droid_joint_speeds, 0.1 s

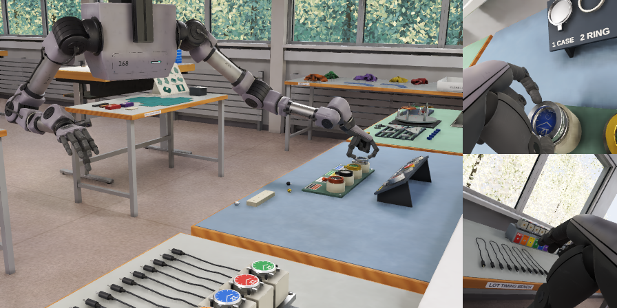R joints -42 22 135 -25 -22 55, 363 -300 190, 61 13 -78, 79 -16 59, 96, tips 15 -12 123, 26 105 124, 5 106 125, -16 106 122, -40 102 103. L joints 15 45 56 15 -54 51, 440 749 56, 0 0 -100, -44 -90 0, 29, tips 16 -16 109, 23 -75 110, 5 -45 63, -12 -43 56, -28 -40 51. Torso joints 547. Base. Camera 1738 -786 563, -79 56 -24, 58 82 1

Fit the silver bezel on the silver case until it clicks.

[0.00, -0.01, 0.00, 0.01, 0.00, -0.02, 0.00, 0.000, 0.000, 0.000, 0.000, 0.000, 0.000, 0.000, 0.000, 0.000, 0.000, 0.000, 0.000, 0.000, 0.000, 0.000, 0.03, -0.03, -0.07, -0.02, 0.05, -0.02, 0.86, 0.000, 0.000, 0.000, 0.000, 0.000, 0.000, 0.000, 0.000, 0.000, 0.000, 0.000, 0.000, 0.000, 0.000, 0.000, 0.000, 0.000, 0.000, 0.00]
